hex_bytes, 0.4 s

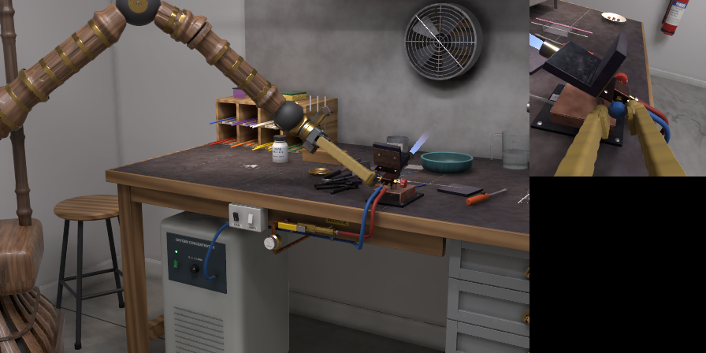R 294 493 2077, 71 49 -50, -38 -34 -86, 26. Camera 1363, 0 23 97, 100 1 0

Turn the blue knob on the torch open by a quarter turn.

8087FB8017F07F07FCB44
